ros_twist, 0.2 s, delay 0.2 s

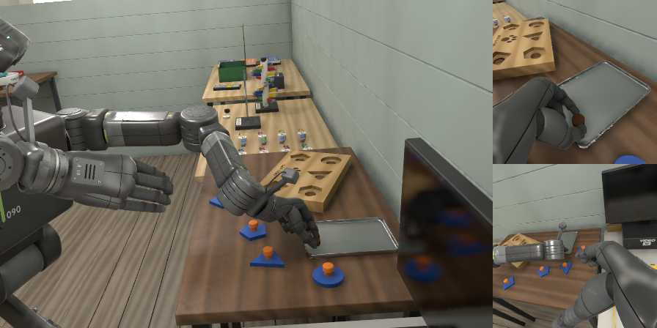R 461 -102 1097, -24 73 -64, 96 29 -2, 96, tips 15 -12 123, 21 106 124, 4 106 125, -13 107 122, -28 104 102. L 682 197 848, 56 2 -83, 3 -100 0, 7, tips 15 -31 125, 15 -64 125, 7 -44 68, -10 -41 61, -21 -40 55. Camera 878 -621 1377, -36 85 -38, 93 35 -8

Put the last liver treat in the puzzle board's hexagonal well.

right_twist: {linear: {x: 0.000, y: 0.000, z: 0.000}, angular: {x: 0.00, y: 0.00, z: 0.00}}
right_gripper: {position: 0.096}
right_thumb: {thumb_x: 0.000, thumb_y: 0.000, thumb_z: 0.000}
right_index: {index_x: 0.000, index_y: 0.000, index_z: 0.000}
right_middle: {middle_x: 0.000, middle_y: 0.000, middle_z: 0.000}
right_ring: {ring_x: 0.000, ring_y: 0.000, ring_z: 0.000}
right_little: {little_x: 0.000, little_y: 0.000, little_z: 0.000}
left_twist: {linear: {x: -0.052, y: 0.192, z: 0.070}, angular: {x: -0.01, y: -0.01, z: -0.03}}
left_gripper: {position: 0.000}
left_thumb: {thumb_x: 0.000, thumb_y: 0.000, thumb_z: 0.000}
left_index: {index_x: 0.000, index_y: 0.000, index_z: 0.000}
left_middle: {middle_x: 0.000, middle_y: 0.000, middle_z: 0.000}
left_ring: {ring_x: 0.000, ring_y: 0.000, ring_z: 0.000}
left_little: {little_x: 0.000, little_y: 0.000, little_z: 0.000}
